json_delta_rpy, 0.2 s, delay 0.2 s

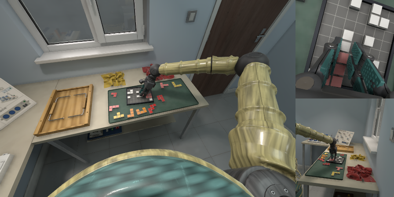R 753 -104 51, 3 41 -91, 100 -7 0, 23. Camera 127 -16 699, 65 -13 -75, -20 -98 0

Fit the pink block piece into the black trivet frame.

{"arm": {"position": {"x": 0.4, "y": 0.7, "z": -0.3}, "grip": 0.34}}
